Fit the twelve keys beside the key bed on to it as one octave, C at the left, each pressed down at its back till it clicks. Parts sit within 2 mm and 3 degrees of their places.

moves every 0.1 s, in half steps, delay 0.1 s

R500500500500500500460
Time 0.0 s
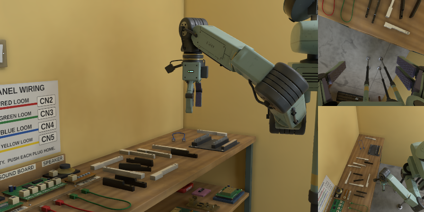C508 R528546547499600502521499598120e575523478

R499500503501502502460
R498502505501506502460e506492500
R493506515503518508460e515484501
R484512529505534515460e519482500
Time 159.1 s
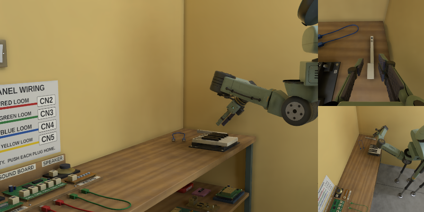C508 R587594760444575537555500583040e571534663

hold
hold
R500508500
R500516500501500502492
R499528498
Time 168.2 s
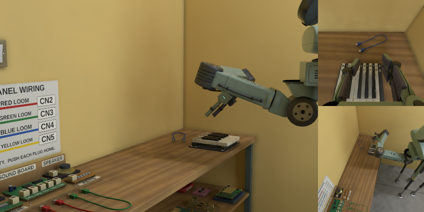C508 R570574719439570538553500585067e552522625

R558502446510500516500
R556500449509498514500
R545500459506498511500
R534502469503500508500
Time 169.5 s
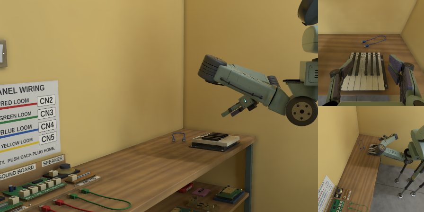C508 R585573705430557543553500585090e555518629

hold
hold
hold
hold
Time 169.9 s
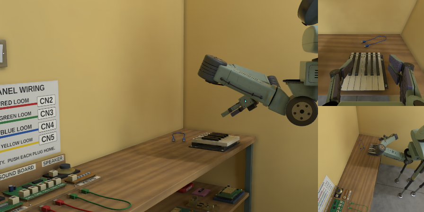C508 R585574705430557543553500585090e555518629

hold
hold
hold
hold
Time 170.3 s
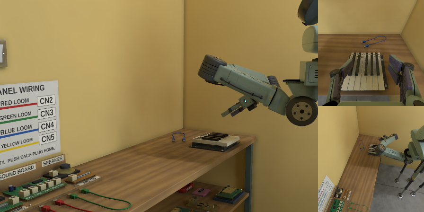C508 R585574705430557543553500585090e555518629

done
